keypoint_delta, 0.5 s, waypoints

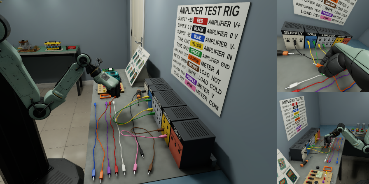R -133 455 888, 15 96 25, 88 -1 -48, 0, tips 20 44 148, 22 68 151, 8 54 76, -13 51 68. Base. Camera 576, 0 44 90, 100 -1 0

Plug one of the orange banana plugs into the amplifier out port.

R599510418537498484525498460t503519493i503481493m500500500r500499501 B500500500
